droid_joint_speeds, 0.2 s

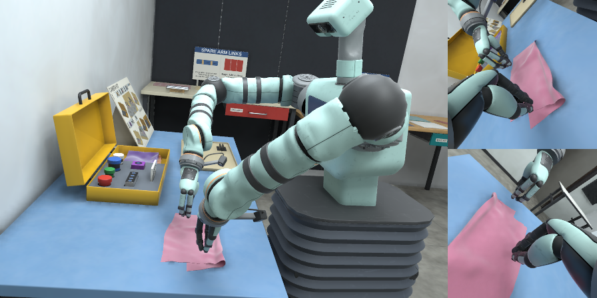R joints 91 31 -91 94 83 -37 26, 458 96 58, 2 4 -100, 27 96 5, 0, tips 13 35 104, 18 43 106, 3 41 105. L joints 100 82 -125 113 -34 24 91, 422 247 54, 2 -5 -100, -25 97 -5, 0, tips 12 -35 104, 18 -42 106, 3 -41 105. Torso joints 226. Base. Camera 521 972 488, -15 -95 -28, -99 13 11

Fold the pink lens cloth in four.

[0.03, -0.38, 0.08, -0.76, 1.16, -0.13, -1.38, 1.00, -0.005, -0.010, 0.003, 0.004, 0.010, 0.003, 0.000, 0.006, 0.002, -0.02, -0.19, 0.06, -0.27, -0.11, 0.39, -0.25, 1.00, 0.000, 0.000, 0.000, 0.000, 0.000, 0.000, 0.000, 0.000, 0.000, 0.000, 0.000, 0.000, 0.00]
